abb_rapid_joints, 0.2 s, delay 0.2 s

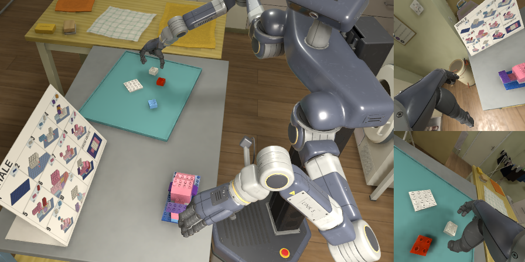R joints 81 96 -111 93 62 -44 60, 484 -489 65, 0 0 -100, 86 -52 0, 72, tips 15 3 124, 24 90 125, 7 90 125, -10 40 66, -21 39 59. L joints 89 81 -48 108 84 -97 13, 391 404 281, 0 0 -100, -100 0 0, 96, tips 15 12 123, 21 -106 124, 4 -106 125, -13 -107 122, -28 -104 102. Torso joints 543. Base. Camera 508 794 1034, -13 -66 -74, -99 13 5
T_ROB_R: MoveAbsJ [81.4,96.5,-111.4,92.9,61.6,-43.9,60.1], vmax, fine, tool0;
T_ROB_R: g_MoveTo 72.2;
T_ROB_R: Set_thumb [14.9,3.2,124.1];
T_ROB_R: Set_index [23.6,90.4,125.2];
T_ROB_R: Set_middle [6.5,90.3,125.0];
T_ROB_R: Set_ring [-9.8,39.9,66.2];
T_ROB_R: Set_little [-20.9,38.9,59.2];
T_ROB_L: MoveAbsJ [88.9,81.5,-47.6,107.9,84.5,-97.1,13.0], vmax, fine, tool0;
T_ROB_L: g_MoveTo 96.0;
T_ROB_L: Set_thumb [15.1,12.0,123.1];
T_ROB_L: Set_index [21.1,-105.7,124.2];
T_ROB_L: Set_middle [4.0,-106.2,125.3];
T_ROB_L: Set_ring [-12.5,-106.9,121.5];
T_ROB_L: Set_little [-28.1,-104.4,102.2];
Set_torso [543.4];
Set_base [0.0,0.0,0.0];

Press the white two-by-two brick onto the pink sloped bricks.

T_ROB_R: MoveAbsJ [81.2,95.5,-111.8,92.6,60.3,-43.7,60.8], vmax, fine, tool0;
T_ROB_R: g_MoveTo 52.0;
T_ROB_R: Set_thumb [14.9,16.2,124.1];
T_ROB_R: Set_index [23.6,77.4,125.2];
T_ROB_R: Set_middle [6.5,78.3,125.0];
T_ROB_R: Set_little [-20.6,38.9,59.4];
